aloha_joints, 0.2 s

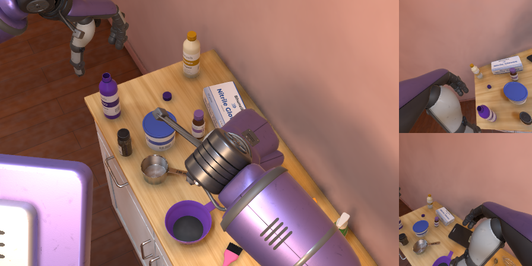R joints 105 13 -77 107 -113 84 -84, 661 162 349, -5 33 -94, 99 10 -1, 120, tips 26 3 218, 41 148 219, 11 150 219, -17 70 116, -38 68 105. L joints 32 75 -1 117 64 -94 39, 652 680 260, -3 1 -100, -96 -27 3, 119, tips 26 -3 218, 41 -146 219, 11 -150 219, -17 -70 116, -37 -68 104. Torso joints 399. Camera 183 -345 1388, 37 46 -81, 79 -61 2
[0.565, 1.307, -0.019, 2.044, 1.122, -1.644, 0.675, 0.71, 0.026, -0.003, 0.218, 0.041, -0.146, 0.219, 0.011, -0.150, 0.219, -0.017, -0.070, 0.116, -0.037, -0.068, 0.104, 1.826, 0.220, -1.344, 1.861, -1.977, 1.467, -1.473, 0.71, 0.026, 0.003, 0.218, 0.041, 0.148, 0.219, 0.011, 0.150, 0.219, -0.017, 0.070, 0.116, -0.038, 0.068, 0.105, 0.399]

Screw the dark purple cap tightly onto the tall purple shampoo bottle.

[0.657, 1.279, -0.122, 2.045, 1.056, -1.652, 0.753, 0.58, 0.026, -0.015, 0.218, 0.041, -0.134, 0.219, 0.011, -0.138, 0.219, -0.017, -0.070, 0.115, -0.037, -0.068, 0.105, 1.770, 0.246, -1.326, 1.886, -2.023, 1.384, -1.444, 0.59, 0.026, 0.015, 0.218, 0.041, 0.137, 0.219, 0.011, 0.138, 0.219, -0.017, 0.070, 0.116, -0.036, 0.068, 0.105, 0.398]
